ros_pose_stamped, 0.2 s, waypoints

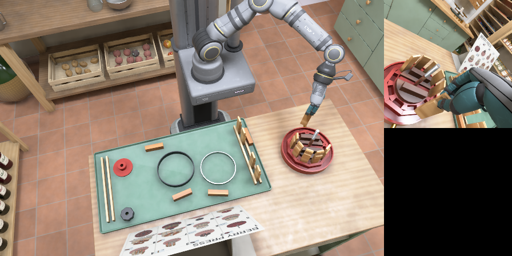R 417 305 180, 2 -4 -100, 74 -68 4, 3, tips 13 33 105, 17 50 106, 3 49 105. Base. Camera 942 -228 1128, -51 8 -85, 24 97 -5
pose: {position: {x: 0.4169, y: 0.3051, z: 0.1798}, orientation: {x: 0.915, y: 0.402, z: 0.003, w: 0.021}}
gripper: {position: 0.0033}
thumb: {thumb_x: 0.0125, thumb_y: 0.0333, thumb_z: 0.1047}
index: {index_x: 0.0171, index_y: 0.0497, index_z: 0.1057}
middle: {middle_x: 0.0028, middle_y: 0.0488, middle_z: 0.1052}
base: {forward: 0.0000, left: 0.0000, turn_left: 0.000}

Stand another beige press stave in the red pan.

pose: {position: {x: 0.4453, y: 0.3400, z: 0.1643}, orientation: {x: 0.891, y: 0.453, z: 0.008, w: 0.019}}
gripper: {position: 0.0000}
thumb: {thumb_x: 0.0124, thumb_y: 0.0449, thumb_z: 0.1007}
index: {index_x: 0.0169, index_y: 0.0438, index_z: 0.1038}
middle: {middle_x: 0.0033, middle_y: 0.0438, middle_z: 0.1030}
base: {forward: -0.0001, left: -0.0002, turn_left: 0.000}
